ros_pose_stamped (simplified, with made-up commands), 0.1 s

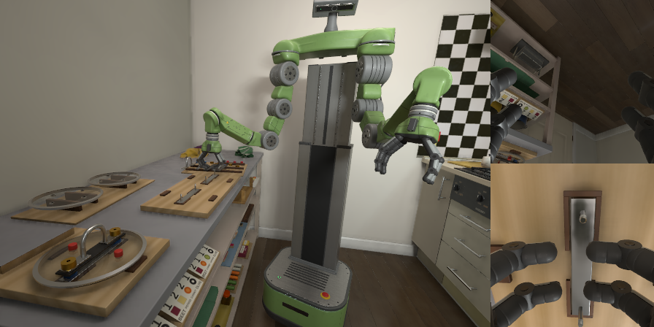R 381 -428 61, 1 -6 -100, -34 94 -6, 21, tips 18 -19 128, 18 18 128, -18 17 127, -18 -17 127. L 519 331 198, 31 -13 -94, 39 92 0, 96, tips 18 56 147, 18 -56 147, -18 -56 147, -18 56 147. Base. Camera 1255 269 344, -85 -49 -22, -50 86 3
right_pose: {position: {x: 0.3815, y: -0.4281, z: 0.0611}, orientation: {x: 0.171, y: -0.985, z: 0.031, w: 0.000}}
right_gripper: {position: 0.0209}
right_thumb: {thumb_x: 0.0184, thumb_y: -0.0185, thumb_z: 0.1285}
right_index: {index_x: 0.0184, index_y: 0.0184, index_z: 0.1279}
right_middle: {middle_x: -0.0184, middle_y: 0.0167, middle_z: 0.1273}
right_ring: {ring_x: -0.0184, ring_y: -0.0167, ring_z: 0.1275}
left_pose: {position: {x: 0.5191, y: 0.3313, z: 0.1978}, orientation: {x: 0.196, y: 0.965, z: -0.036, w: 0.169}}
left_gripper: {position: 0.0957}
left_thumb: {thumb_x: 0.0184, thumb_y: 0.0556, thumb_z: 0.1465}
left_index: {index_x: 0.0184, index_y: -0.0560, index_z: 0.1471}
left_middle: {middle_x: -0.0184, middle_y: -0.0560, middle_z: 0.1471}
left_ring: {ring_x: -0.0184, ring_y: 0.0561, ring_z: 0.1471}
base: {forward: 0.0000, left: 0.0000, turn_left: 0.000}

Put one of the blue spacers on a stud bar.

right_pose: {position: {x: 0.3546, y: -0.4490, z: 0.0767}, orientation: {x: 0.176, y: -0.984, z: 0.031, w: 0.025}}
right_gripper: {position: 0.0295}
right_thumb: {thumb_x: 0.0184, thumb_y: -0.0226, thumb_z: 0.1308}
right_index: {index_x: 0.0184, index_y: 0.0227, index_z: 0.1306}
right_middle: {middle_x: -0.0184, middle_y: 0.0232, middle_z: 0.1305}
right_ring: {ring_x: -0.0184, ring_y: -0.0231, ring_z: 0.1304}
left_pose: {position: {x: 0.5189, y: 0.3314, z: 0.1978}, orientation: {x: 0.196, y: 0.965, z: -0.036, w: 0.169}}
left_gripper: {position: 0.0966}
left_thumb: {thumb_x: 0.0184, thumb_y: 0.0557, thumb_z: 0.1468}
left_index: {index_x: 0.0184, index_y: -0.0569, index_z: 0.1470}
left_middle: {middle_x: -0.0184, middle_y: -0.0569, middle_z: 0.1470}
left_ring: {ring_x: -0.0184, ring_y: 0.0569, ring_z: 0.1470}
